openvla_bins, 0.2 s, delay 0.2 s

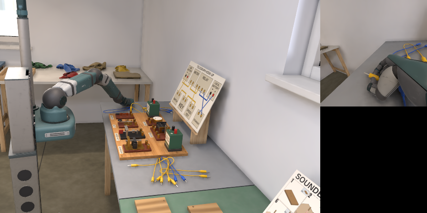R -263 -11 2256, -32 35 88, 92 -8 38, 0, tips 17 37 105, 18 57 108, 6 45 66. Base. Camera 755, 7 -94 -33

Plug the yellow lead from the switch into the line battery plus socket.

129 121 126 128 128 128 0 128 127 128 128 128 128 128 128 128 128 128 128
